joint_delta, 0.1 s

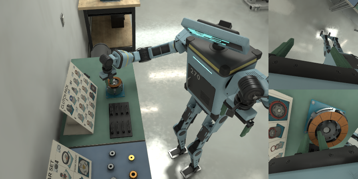R joints 65 33 -31 67 46 -109 90, 556 -388 106, 0 0 -100, -98 -19 0, 25. L joints 20 125 17 110 133 -101 26, 275 408 446, 0 0 -100, 0 -100 0, 110. Torso joints 512. Base. Camera 879 732 1217, -29 -63 -71, -90 43 -1

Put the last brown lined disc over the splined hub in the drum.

R484512504526505517513489 L502500500501500499501500 B500500500
